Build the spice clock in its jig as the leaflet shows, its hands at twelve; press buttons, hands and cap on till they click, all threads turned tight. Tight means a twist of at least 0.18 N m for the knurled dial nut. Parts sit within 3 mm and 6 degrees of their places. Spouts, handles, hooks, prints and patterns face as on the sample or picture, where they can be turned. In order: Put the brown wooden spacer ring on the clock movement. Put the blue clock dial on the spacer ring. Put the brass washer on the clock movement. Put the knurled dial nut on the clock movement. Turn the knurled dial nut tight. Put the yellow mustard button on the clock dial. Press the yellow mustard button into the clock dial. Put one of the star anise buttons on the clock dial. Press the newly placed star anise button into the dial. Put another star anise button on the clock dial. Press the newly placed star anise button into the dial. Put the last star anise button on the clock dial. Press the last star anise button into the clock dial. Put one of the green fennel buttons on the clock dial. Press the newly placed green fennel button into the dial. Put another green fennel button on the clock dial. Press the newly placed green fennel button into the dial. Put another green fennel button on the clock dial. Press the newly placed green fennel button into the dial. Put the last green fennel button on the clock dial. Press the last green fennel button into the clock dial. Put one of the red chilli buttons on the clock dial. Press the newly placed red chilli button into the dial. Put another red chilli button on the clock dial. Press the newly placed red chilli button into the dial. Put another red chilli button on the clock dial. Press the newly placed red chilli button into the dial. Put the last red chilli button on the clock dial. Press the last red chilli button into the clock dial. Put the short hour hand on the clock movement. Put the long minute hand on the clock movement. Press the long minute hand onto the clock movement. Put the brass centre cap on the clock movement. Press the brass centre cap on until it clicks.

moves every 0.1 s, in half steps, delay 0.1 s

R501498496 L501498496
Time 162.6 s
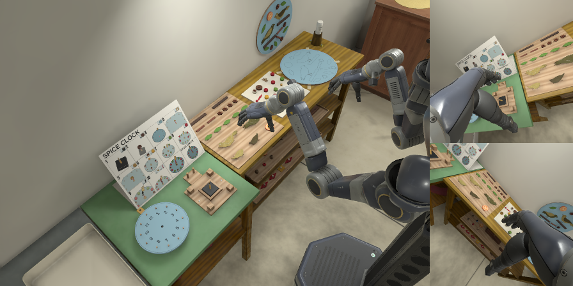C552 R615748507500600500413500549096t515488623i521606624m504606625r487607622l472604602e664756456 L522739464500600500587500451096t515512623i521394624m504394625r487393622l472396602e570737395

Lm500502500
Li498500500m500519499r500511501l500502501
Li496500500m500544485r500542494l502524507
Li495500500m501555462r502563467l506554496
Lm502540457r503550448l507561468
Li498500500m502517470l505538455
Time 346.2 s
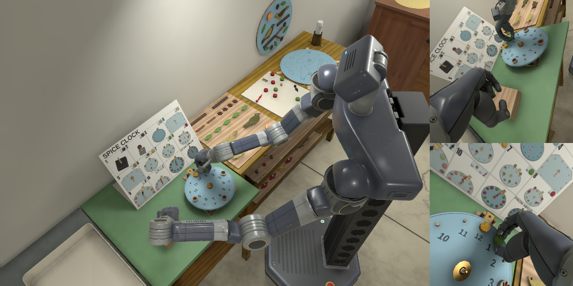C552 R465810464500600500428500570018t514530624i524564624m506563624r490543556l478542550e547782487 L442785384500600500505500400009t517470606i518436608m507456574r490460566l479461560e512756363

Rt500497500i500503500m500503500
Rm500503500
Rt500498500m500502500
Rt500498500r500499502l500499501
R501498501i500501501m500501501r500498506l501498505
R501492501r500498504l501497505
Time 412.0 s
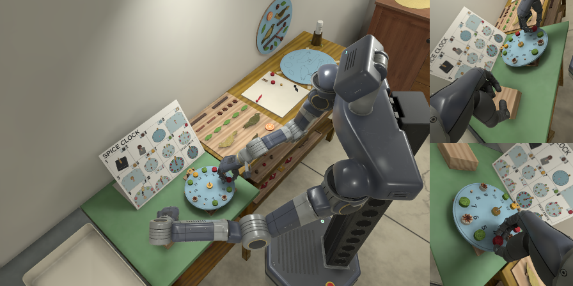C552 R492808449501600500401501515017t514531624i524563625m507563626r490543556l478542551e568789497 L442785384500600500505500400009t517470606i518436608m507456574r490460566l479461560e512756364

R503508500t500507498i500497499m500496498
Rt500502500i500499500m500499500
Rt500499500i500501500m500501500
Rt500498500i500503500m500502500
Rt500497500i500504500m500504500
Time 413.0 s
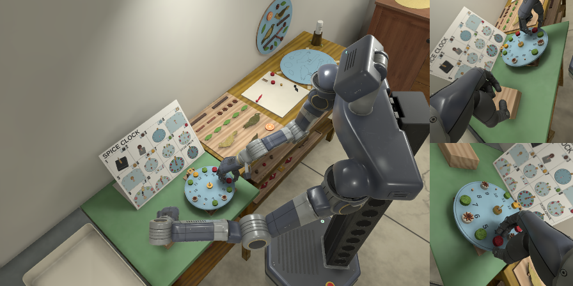C552 R492810449501600500401501515028t515525624i524568626m507569626r490541559l478541552e569789496 L442785384500600500505500400009t517470606i518436608m507456574r490460566l479461560e512756364

R501496501r500499505
R501490501r500499505l500500502
R501484501r500500502
R496480502r500500502l500500502
R487482502
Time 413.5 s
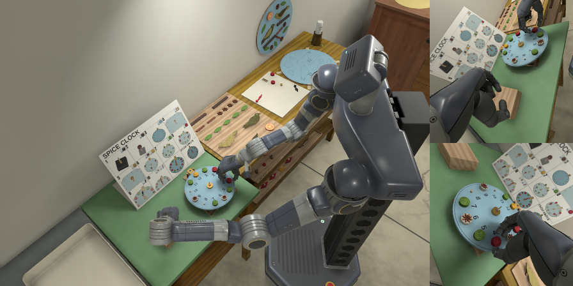C552 R492807449500600500401501515029t515525624i524568626m507569626r490540565l478540557e568789497 L442785384500600500505500400009t517470606i518436608m507456574r490460566l479461560e512756364

R476492505l500500502
R472502507
R485514505l501500501
R499520501
R503526500l501500501
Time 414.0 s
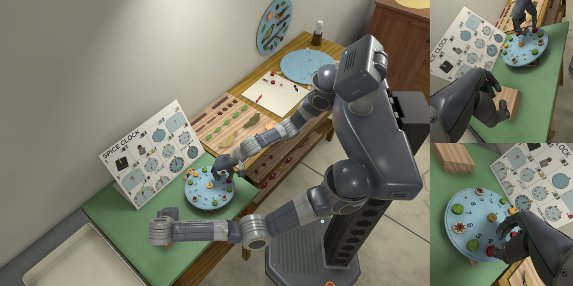C552 R486807450500600499401500515029t515524624i524568626m507569626r490540566l478540559e562787498 L442785384500600500505500400009t517470606i518436608m507456574r490460566l479461560e512756364

R503530500t501501500
R501532501
hold
Rt502500501
hold
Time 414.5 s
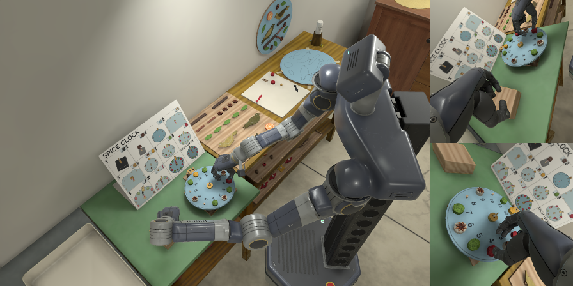C552 R486807450501600499401501515029t514525623i524568626m507569626r490540566l479540560e563787498 L443785384500600500505500400009t517470606i518436608m507456574r490460566l479461560e512756364

R501524501
R504506501t503501502
R506486508502502504500t503499502i500503500m500502500
R512472525502504504500t502497502
R526470549500508503500t500498500
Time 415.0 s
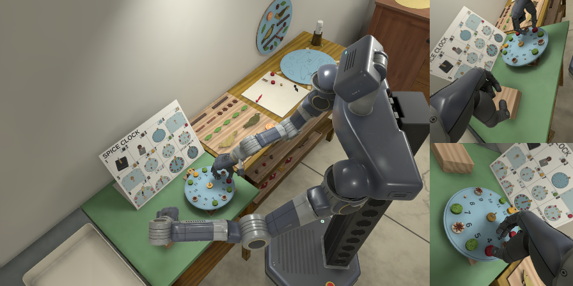C552 R486805451501600499401501516031t516524625i524570626m507570626r490540566l479540560e562787498 L442786384500600500505500400009t517470606i518436608m507456574r490460566l479461560e512756364

R540482575500512503500t499499499
R545496593501516501500e592522477
R545502602500520500500t499500499
R544506603500524500500
R544508600501526499500
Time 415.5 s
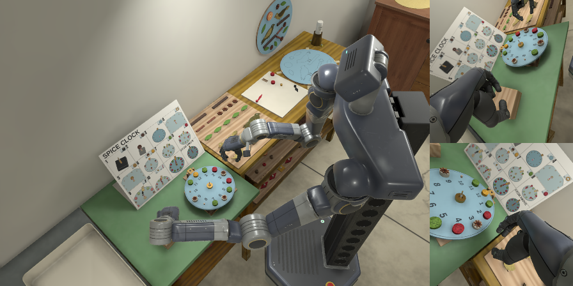C552 R497802474500600499405500531033t516523624i524571626m507571626r490540566l479540560e582792491 L442785384500600500505500400009t517470606i518436608m507456574r490460566l479461560e512756364

R545506599501528499500
R546508603501528499500
R546508603503526500500
R546508603501526501500
R545508602500526500500
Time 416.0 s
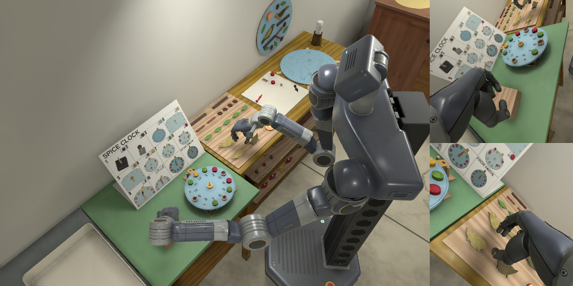C552 R509804502500600499416500554033t515523624i524571626m507571626r490540566l479540560e595791465 L442785384500600500505500400009t517470606i518436608m507456574r490460566l479461560e512756363

R545506602501526499500
R545506602501526499500
R545506602500528500500
R544506600500528500500
R545506599501526501500
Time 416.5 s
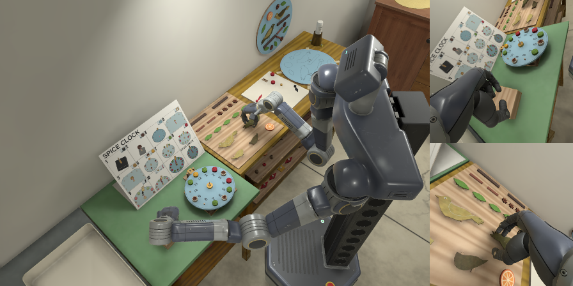C552 R521806530500600499432501573033t515523624i524571626m507571626r490540566l479540560e591792466 L442785384500600500505500400009t517470606i518436608m507456574r490460566l479461560e512756364

R546506600503526500500
R545504602501526499500
R544504600500526500500
R545506599500526500500
R546506600500526500500e504496566
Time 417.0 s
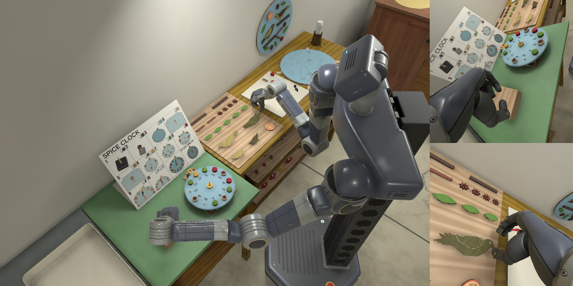C552 R533808558500600499452501588033t515523624i524571626m507571626r490540566l479540560e588793480 L442785384500600500505500400009t517470606i518436608m507456574r490460566l479461560e512756364

R544506600501526501500e507492569
R546506600503528500500e507490566
R545504599501528499500e503486565
R545504599500526500500e501482566
R542504599501526501500e501478566
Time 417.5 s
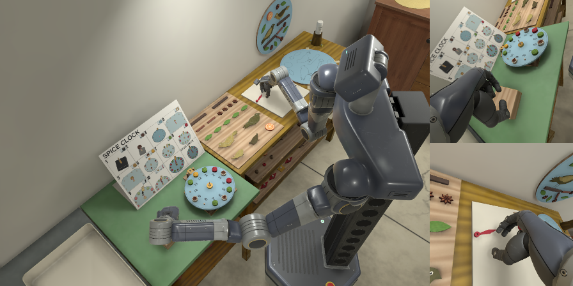C552 R545810586500600499476501597033t515523624i524571626m507571626r490540566l479540560e589791498 L442785384500600500505500400009t517470606i518436608m507456574r490460566l479461560e512756364

R545506599503524500500
R543504597501520499500
R539504590500514500500
R533502574503510500500
R525502550503508500500
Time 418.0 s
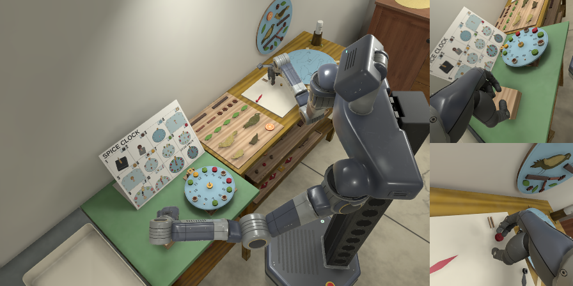C552 R557812612500600498495501600033t515523624i524571626m507571626r490540566l479540560e589783517 L442785385500600500505500400009t517470606i518436608m507456574r490460566l479461560e512756364

R512500522
hold
hold
hold
R501512496
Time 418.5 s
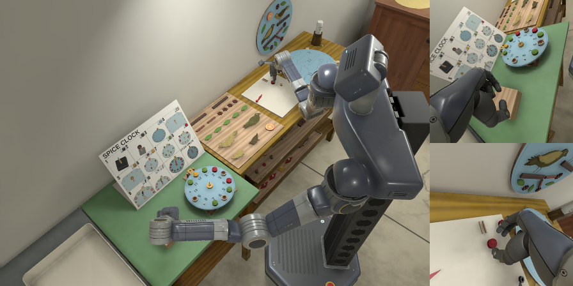C552 R559812617500600499498501600033t515523624i524571626m507571626r490540566l479540560e589780521 L442785384500600500505500400009t517470606i518436608m507456574r490460566l479461560e512756363

R501524496
R501528496501500499500
R501526499
R500518497
R501508499
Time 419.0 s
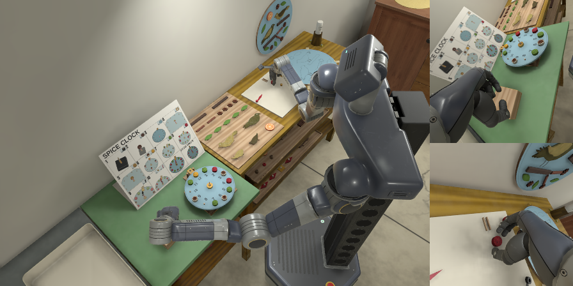C552 R559819617501600500498500600033t515523624i524571626m507571626r490540566l479540560e589781519 L442785384500600500505500400009t517470606i518436608m507456574r490460566l479461560e512756364

hold
hold
Rt500504500i500495500m500495500
Rt500511500i500488500m500489500
Rt500504499i499497499m500497499r500500499
Rt500510498i499495499m499495498r500500497l500500498
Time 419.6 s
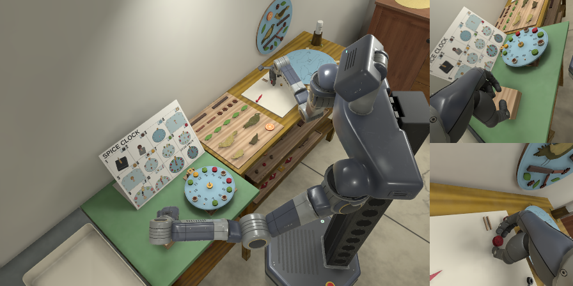C552 R559819617501600500498500600024t515527624i524566626m507566626r490540566l479540560e589782519 L442785384500600500505500400009t517470606i518436608m507456574r490460566l479461560e512756364

Rt501514496i499494498m499493497
Rr500500497l501500497
R500496494r500500497
R492484476501498501500i499493498r500500497l501500498
R480474454501494501500r500500497l500500498e506514476
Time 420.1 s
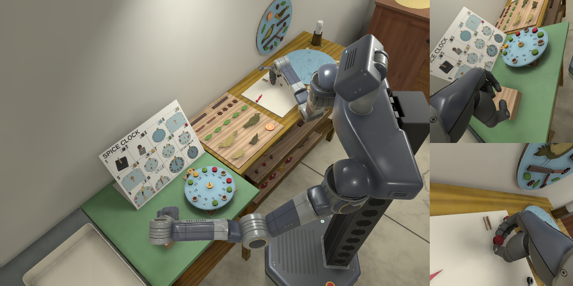C552 R559819617501600500498500600017t515531624i524563625m506563625r490540562l479540557e589782519 L442785385500600500505500400009t517470606i518436608m507456574r490460566l479461560e512756364

R469476430500488500500i499494498r500500497l500500498
R461482412500484500500
R457486403500480500500r500501497l500501498
R457488403499476499500
R457488403497472500500
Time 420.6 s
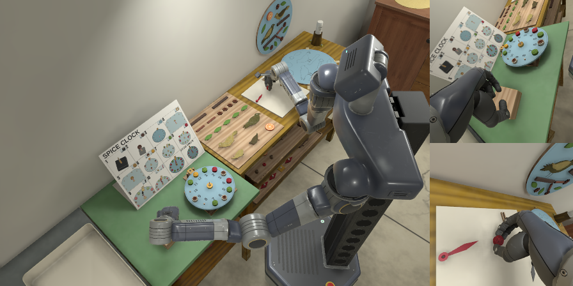C552 R550814597500600501485499599017t515531624i524563625m506563625r490540559l479540554e589788506 L442785384500600500505500400009t517470606i518436608m507456574r490460566l479461560e512756364

R455488404499470501500t501513496r499501499l500501498
R455490404500470500500
R457490403500470500500
R457488403497470500500r500502499
R457488405497468500500
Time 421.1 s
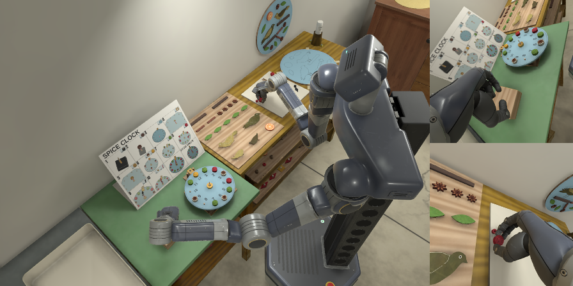C552 R537811571500600501459499591017t515531624i524563625m506563625r490541557l478542551e588793488 L442785384500600500505500400009t517470606i518436608m507456574r490460566l479461560e512756364

R457490405500468500500
R458490404500470500500
R457490405499470501500
R455490404497470500500
R455490404499470499500
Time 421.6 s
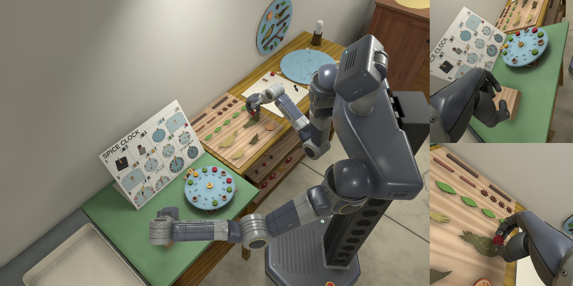C552 R524808544500600501434499575017t515531624i524563625m506563625r490543556l478542551e589793475 L442785384500600500505500400009t517470606i518436608m507456574r490460566l479461560e512756364

R457490405500470500500
R457490405499470501500
R457488405499470501500e505500494
R457488405500470500500e503500506
R457490405500470500500
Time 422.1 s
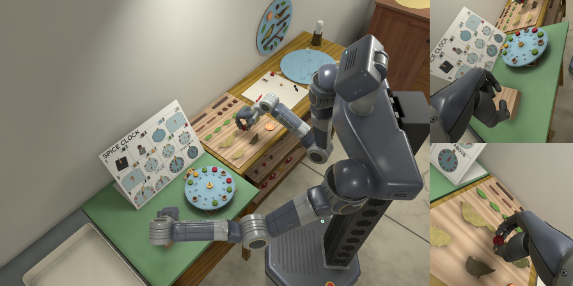C552 R511805518500600501415500553017t515531624i524563625m506563625r490543556l478542551e591792469 L442785384500600500505500400009t517470606i518436608m507456574r490460566l479461560e512756364

R457490405499470501500
R457490405497470500500
R457490405499470499500
R457488405500470500500
R457488405499470501500e446492591
